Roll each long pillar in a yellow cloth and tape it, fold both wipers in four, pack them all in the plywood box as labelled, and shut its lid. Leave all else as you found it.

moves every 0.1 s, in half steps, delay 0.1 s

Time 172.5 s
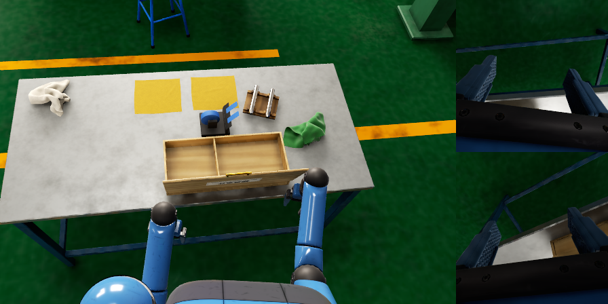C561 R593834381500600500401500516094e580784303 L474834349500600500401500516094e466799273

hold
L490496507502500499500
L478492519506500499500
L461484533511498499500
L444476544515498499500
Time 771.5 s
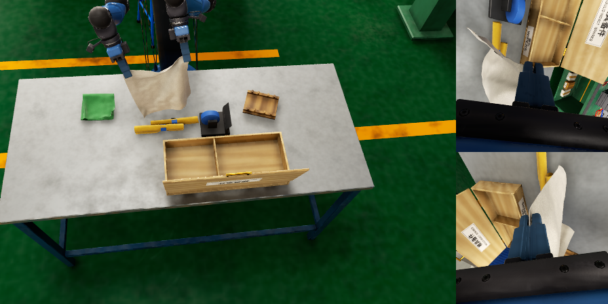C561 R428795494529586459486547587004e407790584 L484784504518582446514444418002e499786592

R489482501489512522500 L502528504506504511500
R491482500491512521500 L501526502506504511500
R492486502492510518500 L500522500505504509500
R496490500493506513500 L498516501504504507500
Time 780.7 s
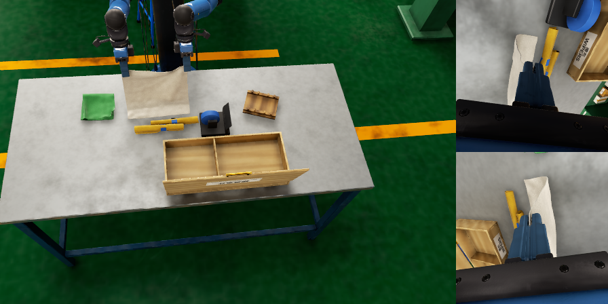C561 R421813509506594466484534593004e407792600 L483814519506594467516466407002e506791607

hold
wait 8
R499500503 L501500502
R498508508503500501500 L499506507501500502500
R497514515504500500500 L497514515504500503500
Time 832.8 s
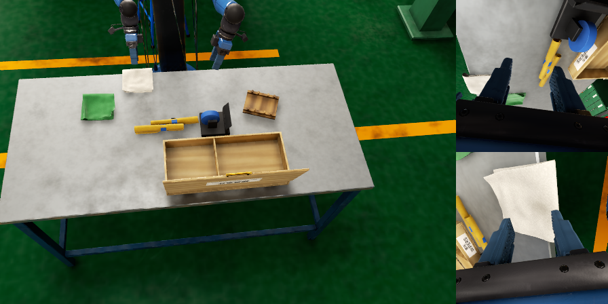C561 R421848557508580441489559580053e373772652 L510811527471591470517474405054e514792615

R498528517480500497497
R498530508480500497497
R498532501482502496500
R501532497483502498500
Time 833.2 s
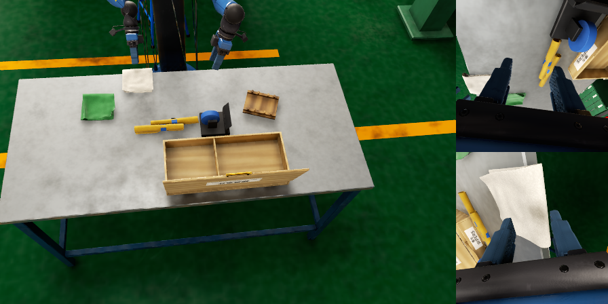C561 R420855559510571430491570570050e355771633 L510812526471591470517474405054e514792615

R506528485486500499500
R506526474490500499500
R504522470495502498500
R507510471497502499503
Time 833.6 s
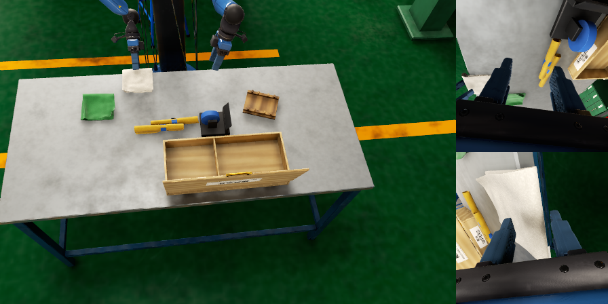C561 R421861554510565425492576564050e362775635 L510812526471591470517474405054e514792615

R506502474
R502500483
hold
hold
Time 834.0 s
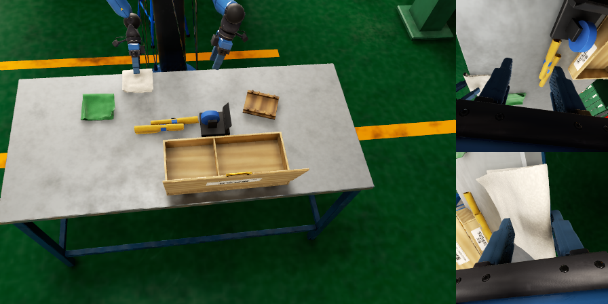C561 R422861551510565424492576564053e370777641 L510812527471591470517474405054e514792615

hold
hold
hold
hold
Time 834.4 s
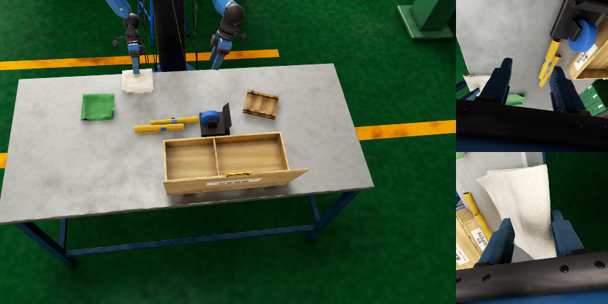C561 R422861551510565424492576564053e370777641 L510812526471591470517474405054e514792615

hold
hold
R499498503500500500492
R498494505500500500484
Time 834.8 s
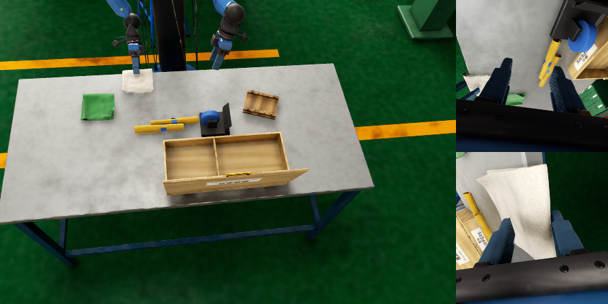C561 R422861551510565424492576564053e369777641 L510812526471591470517474405054e514792615

R498494508
R498496508500500500483
R499496507
R499494507500500500490
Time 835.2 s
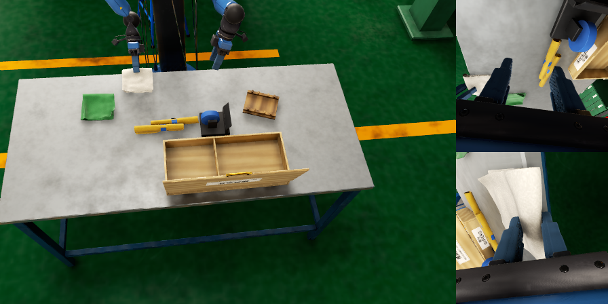C561 R422860552510565424492576564029e366776639 L510812527471591470517474405054e514792615

R498496505500500500490
R498498505
hold
hold
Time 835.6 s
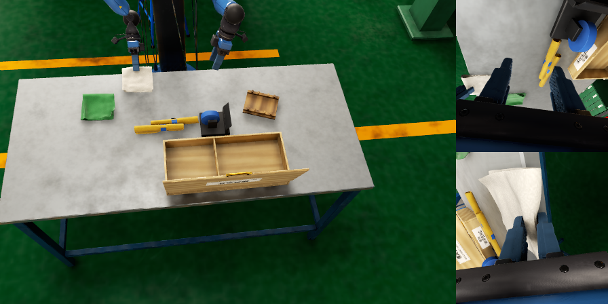C561 R421859554510565424492576564019e363775637 L510812526471591470517474405054e514792615

hold
R501500502500500500491
R499502503500500500491
R497504504500500500495
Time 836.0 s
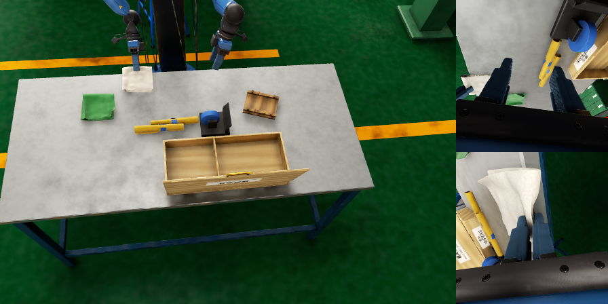C561 R421860554510565424492576564010e363775636 L510812526471591470517474405054e514792615

R500502504500500500495
hold
hold
hold
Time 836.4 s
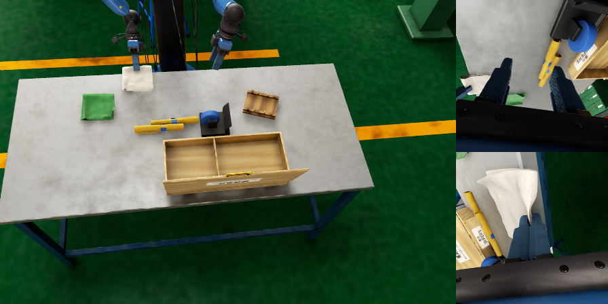C561 R421860554510565424492576564004e361775634 L510812526471591470517474405054e514792615

R500492500505500502490 L502498495
R499480498510500501500 L506498490497500499500
R500468496513500502500 L509498484
R501456493515500503500 L512500480496500500500
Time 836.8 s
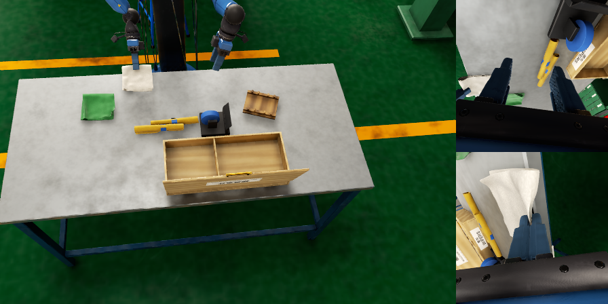C561 R421856554509569428491572569004e366774643 L511811524471590469517473405054e515792613

R503452489517500502500 L513500477496500500500
R503454485517498502500 L513498477495500498500
R504456482517498502500 L512498475495500498500
R506456478516500500500 L512498475496500500500
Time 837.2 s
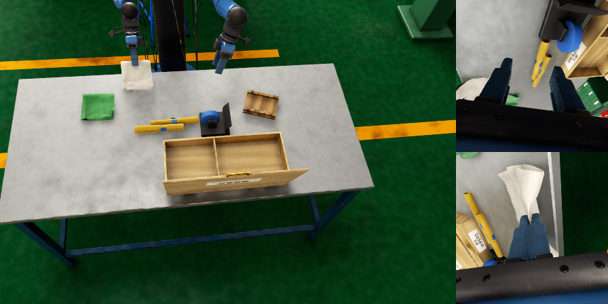C561 R422846551508578438490563577004e378774652 L514811519471589466517469406054e515792610

R505458477514500501500 L512498475496500500500
R505460475515498503500 L512498475495500498500
R506460474513498502500 L511498478
R507458471510500501500 L511498478497500499500
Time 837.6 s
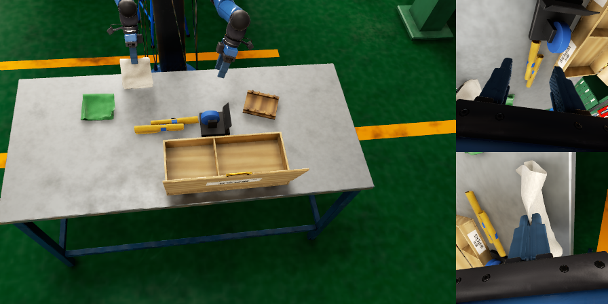C561 R423836545507584447489554583004e387778650 L516811514472588463516466407054e516791607

R506458469507500501500 L513498477495500498500
R508460468507500501500 L513498477495500498500
R509464466507500501500 L511498478496500500500
R510468465 L510498476496500500500
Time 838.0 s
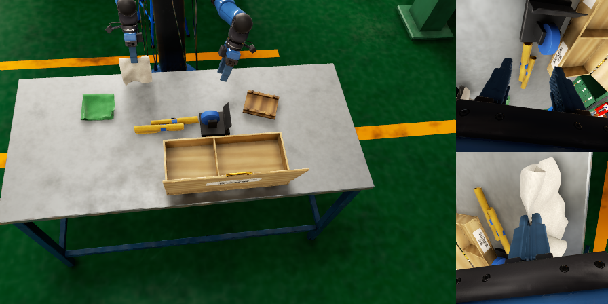C561 R425828538507587451488549586004e393784641 L519810509472587460516463408054e518790604

R513474461 L512500475495500498500
R515476460 L510498476495500498500
R518478458498500501500 L510498476496500500500
R520478457 L513498477496500500500
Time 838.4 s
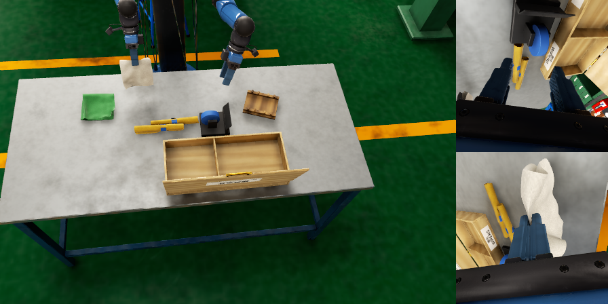C561 R428822530507587451488549586004e396788631 L521810503472586457516460410054e519790600

R522480456497502499500 L513498477496500500500
R524482455496500500500 L510498476495500498500
R525482454496500500500 L510498476495500498500
R525484454497500499500 L511498478496500500500
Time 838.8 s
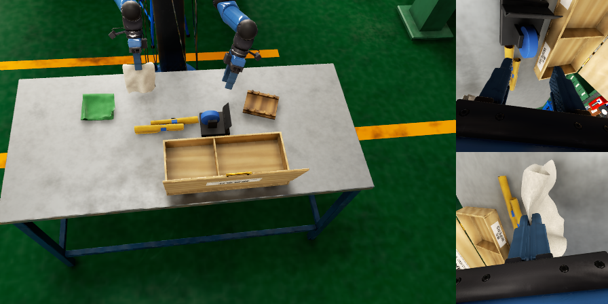C561 R433818520507586449489552585004e400791620 L524810498473584454515457411054e520789597

R525486454497500499500 L511498478496500500500
R525486454497500499500 L510498476496500500500
R525488457496500497500 L510498476494500501500
R525490457495500498500 L510498476494500501500
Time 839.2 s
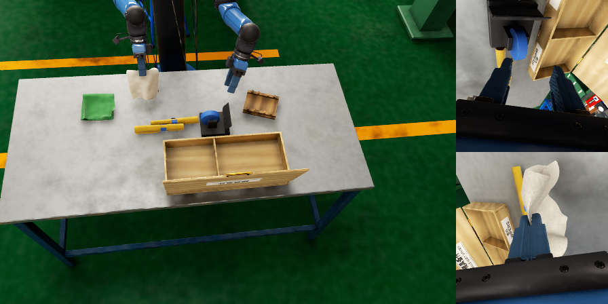C561 R439816510507584447489554584004e404792610 L526810493472583451515453413054e521788594

R526490456 L511496478496500500500
R526488456496500500500 L513496477496500500500
R525490457496500500500 L512498475496500500500
R525492457495500498500 L510498476495500498500
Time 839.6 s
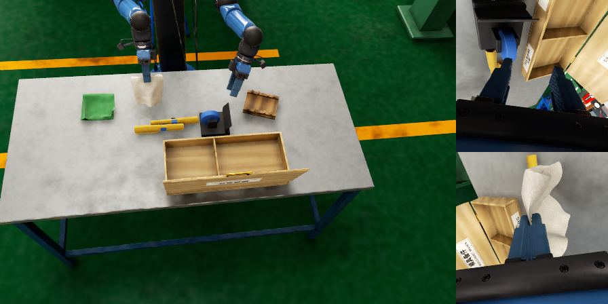C561 R445813500507582444489557582004e408793601 L529809488472581448515451414054e523786591

R526492456495500498500 L510498476495500498500
R526490456496500500500 L508498477496500500500
R526490456496500500500 L508498477496500500500
R528492455495500498500 L511498478496500500500
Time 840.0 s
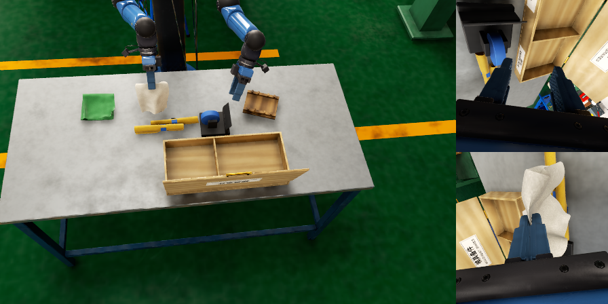C561 R451812490508580441490559580004e413792592 L531809483472579445515447416054e524785588

R528494455 L508500482496500500500
R529494457496502500500 L505498488
R527494458495502498500 L503498494
R527494458495500498500
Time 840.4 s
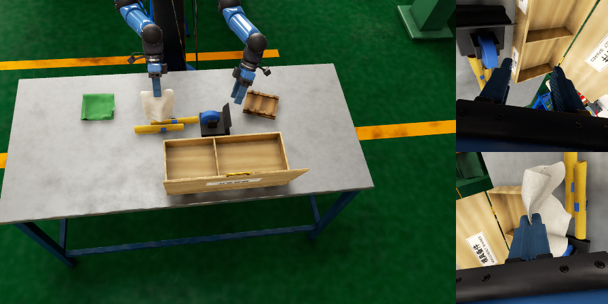C561 R457811480508578438491562578004e417790584 L532809479472578444515446417054e525784586

R523496467
R517498477497500499500
R508498489
hold
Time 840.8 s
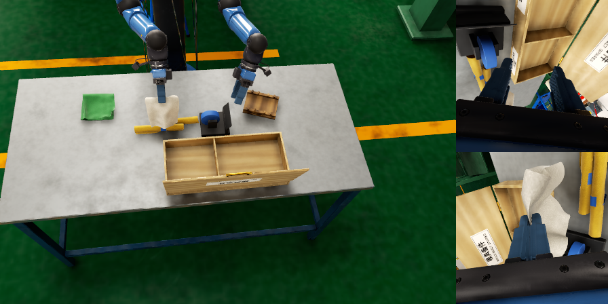C561 R461810474508577437491564577004e420788579 L532809479472578444515446417054e525784586

hold
hold
R500500500
hold
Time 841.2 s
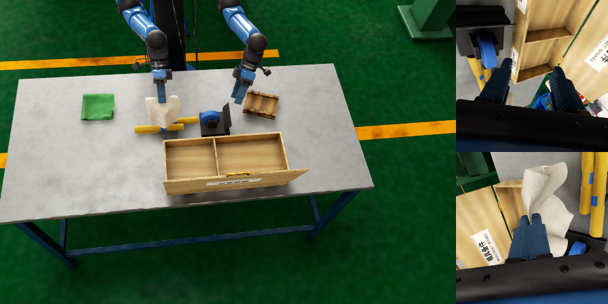C561 R461810475508577437491564577004e420788579 L532809480472578444515446417054e525784586

hold
R500498500 L500498500
Re502508499 Le502506499
Re501512497 Le501512497
Re503516496 Le503516496
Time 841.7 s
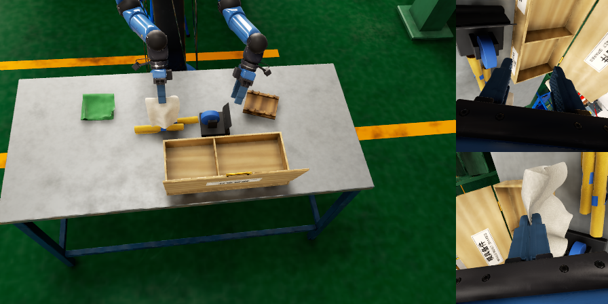C561 R461810475508577437491564577004e420789579 L532809480472578444515446417054e525785586

Re503518494 Le502518495
R500498500e503522494 Le503522494
Re504524491 L500498500e502524492
Re506526490 Le504526491
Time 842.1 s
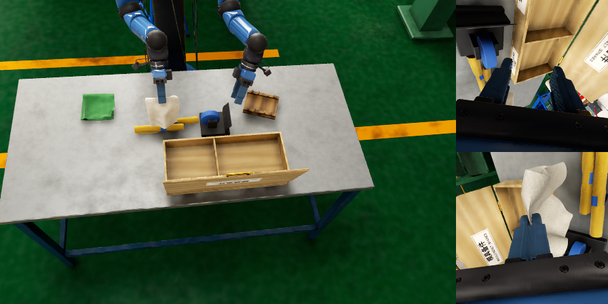C561 R461810474508577437491564576004e421794577 L532809480472578444515446417054e525790584

Re506530490 Le503528489
Re507532487 Le505530488
R500498500e509532486 Le504532486
Re509532484 Le506532485
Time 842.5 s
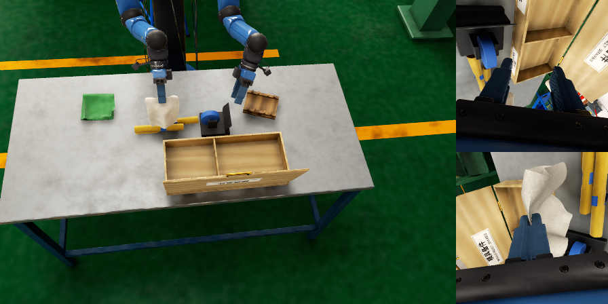C561 R461810474508577437491564576004e422801575 L532809480472578444515446417054e526796582

Re509532484 Le505532484
Re509532484 Le505532484
Re509532484 Le507530483
Re509532484 Le507530483
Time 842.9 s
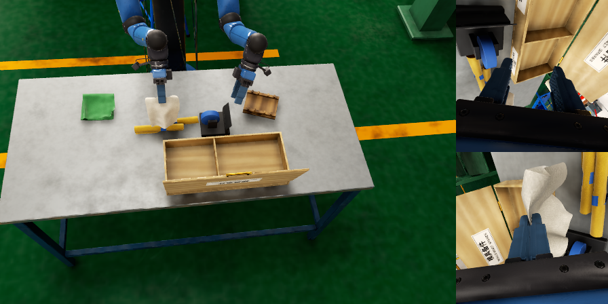C561 R461810474508577437491564577004e424808571 L532809479472578444515446417054e527803578

Re510530481 Le507530483
Re510530481 Le507528483
Re510528481 Le507528483
Re510528481 Le507526483
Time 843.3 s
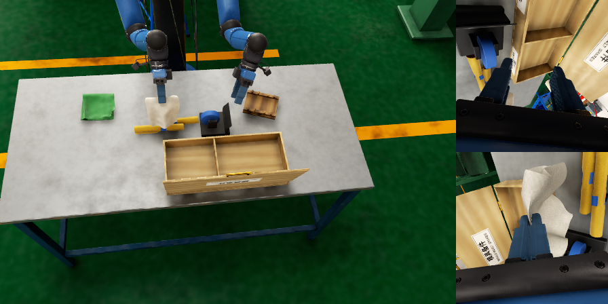C561 R461810474508577437491564576004e427815567 L532809480472578444515446417054e529810574

Re510528481 Le506526481
Re512528480 Le507526480
R500500500e511528478 Le507526480
R500500500e511526478 Le507526480
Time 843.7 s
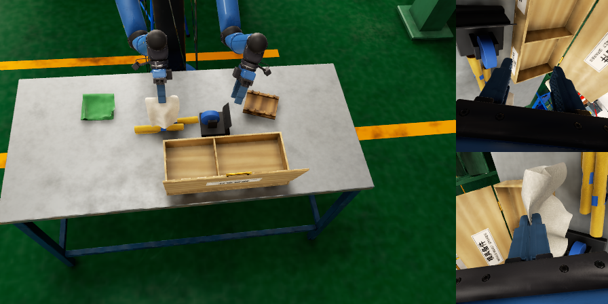C561 R461810474508577437491564576004e429821562 L532809480472578444515446417054e530815570

Re510522481 Le507520483
Re509516486 Le505516488
Re506512490 L500500500e504512491
Re505510493 Le503510494
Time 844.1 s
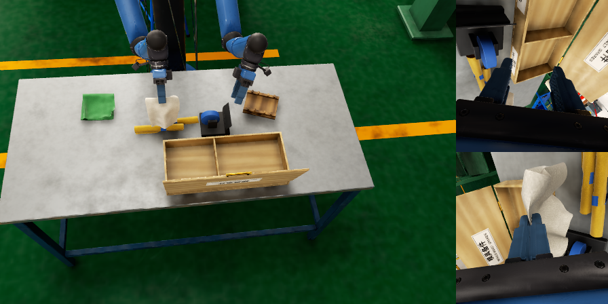C561 R461810474508577437491564577004e431824559 L532809479472578444515446417054e531819567

hold
R500502500e503506496 Le501506497
hold
hold
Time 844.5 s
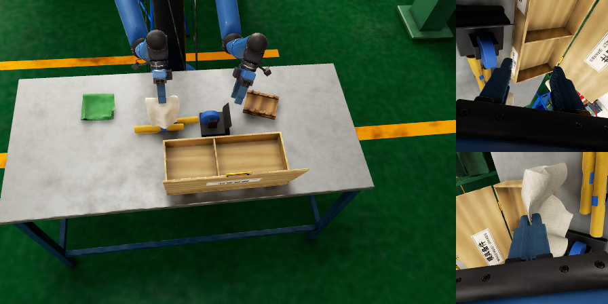C561 R461811474508577437491564577004e432826558 L532809479472578444515446417054e531820566

hold
hold
R505498493
R513498482
R521498471
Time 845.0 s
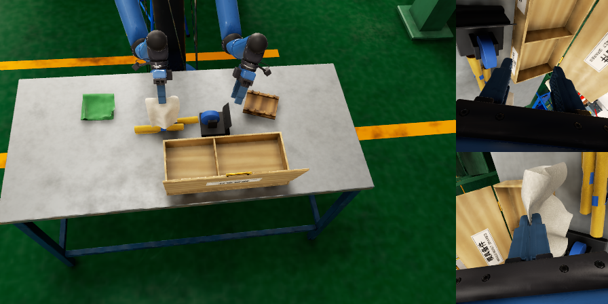C561 R462810473508577437491564577004e432824556 L532809480472578444515446417054e531820566

R526498463498500501500
R528496460
R527496458
R527498458
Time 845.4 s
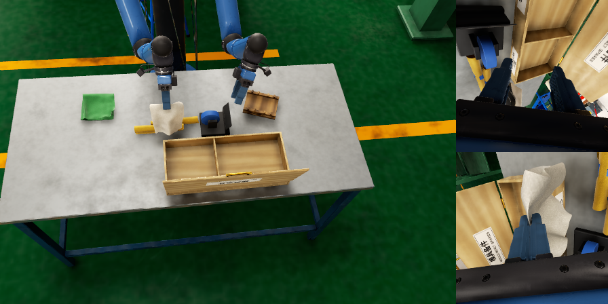C561 R467810465507577437491564576004e436820552 L532809479472578444515446417054e531820566

R528498460
R526498461
R526498459
R526498459
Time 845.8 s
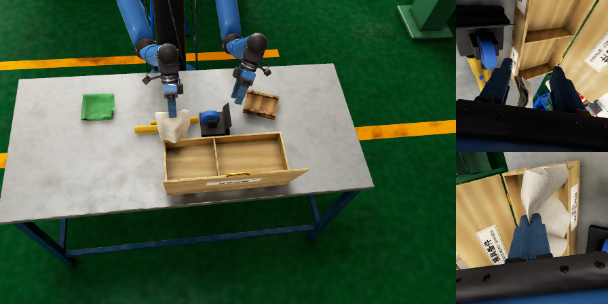C561 R473810456507577437491564576004e439814547 L532809479472578444515446417054e531820566

R526498459
R524500460
R524500460497500499500
R524502460
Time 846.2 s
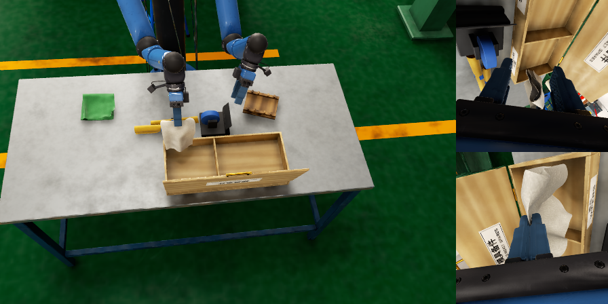C561 R479810446507577436491564576004e442807542 L532809479472578444515446417054e531820566

R523504458497500499500
R523508458
R523510458497498499500
R523512458
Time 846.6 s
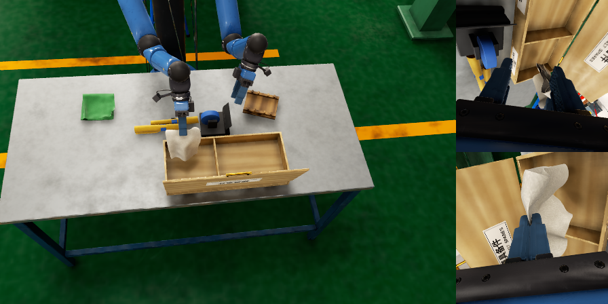C561 R484811437508576435491565575004e444800537 L532809479472578444515446417054e531820566

R521514459497500499500
R520514457
R521514459497500499500
R516512466
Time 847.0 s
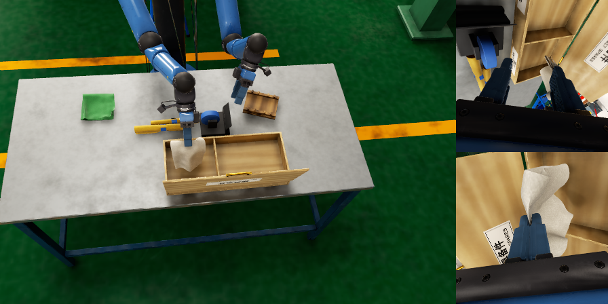C561 R489815427508575434491566575004e447790533 L532809479472578444515446417054e531820566

R511510478
R505504488498500501500
hold
hold
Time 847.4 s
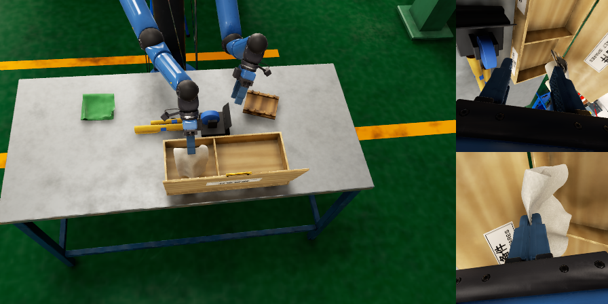C561 R491817423508574434491567574004e448785531 L532809479472578444515446417054e531820566

hold
hold
hold
hold
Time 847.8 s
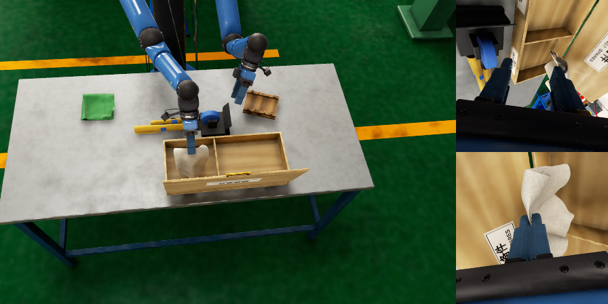C561 R491817423508574434491567574004e448785531 L532809479472578444515446417054e531820566

hold
hold
hold
hold
R500502496497500499500
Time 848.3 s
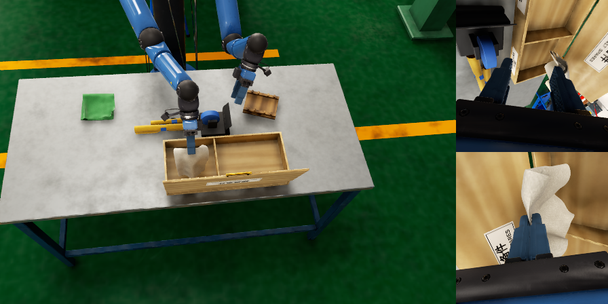C561 R491817423508574434491567574004e448785531 L532809479472578444515446417054e531820566

R501504488495500498500
R501508481490500499500
R504510478487500498500
R504514478487500498500
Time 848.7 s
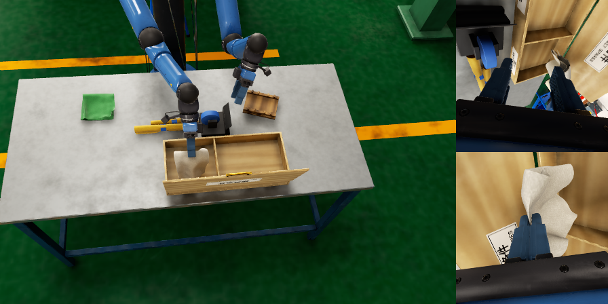C561 R492819419509570429492571570004e448784530 L532809479472578444515446417054e531820566

R503516480488500499500
R502516483488500499500
R503516485488500499500
R502520487490500499500
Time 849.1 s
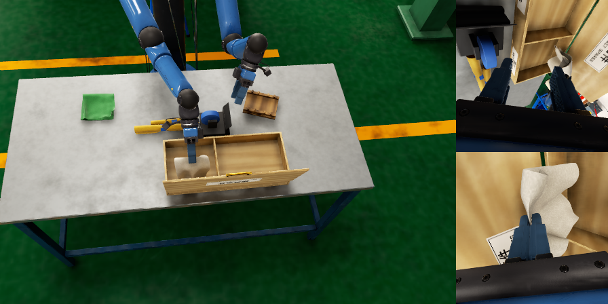C561 R492822415509564423492577563004e448783530 L532809479472578444515446417054e531820566

R501522490493500499500
R501524493495500498500
R499522498
R498522505
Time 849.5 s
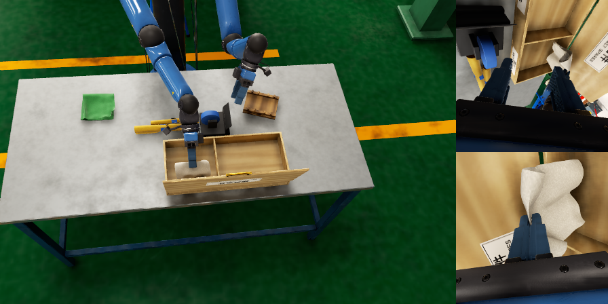C561 R492828413510561421493579560004e448780529 L532809479472578444515446417054e531820566

R497522515
R498520522501500502500
R498518522503500501500
R498516522
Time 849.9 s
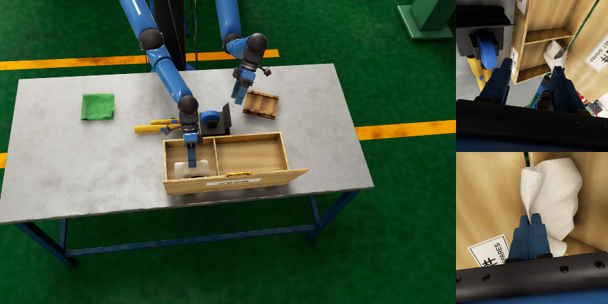C561 R492832417509562422492579561004e447789532 L532809479472578444515446417054e531820566

R498518522504500500500
R498520522505500502500
R497518520504500500500
R496518522504500500500
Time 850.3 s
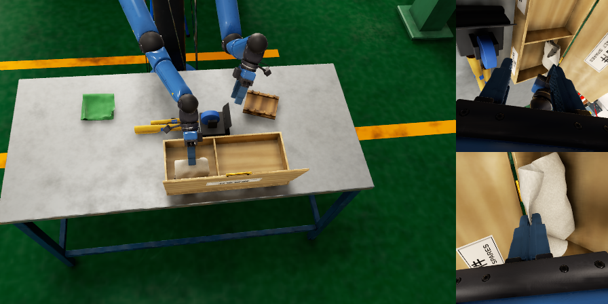C561 R491837422509564424492576564004e446796536 L532809479472578444515446417054e531820566

R496516522504500500500
R498512517503500501500
R498508513503500501500
hold
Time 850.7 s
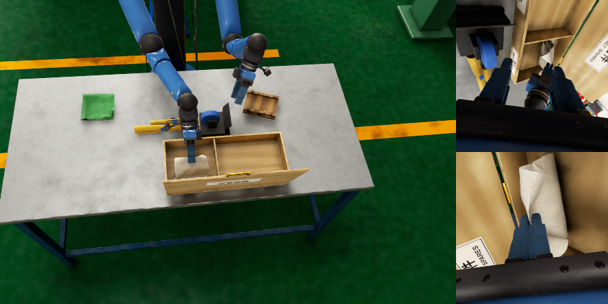C561 R491839426509567426492575566004e445800538 L532809479472578444515446417054e531820566

R499502503
hold
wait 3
R499500503
R499504507503500501500
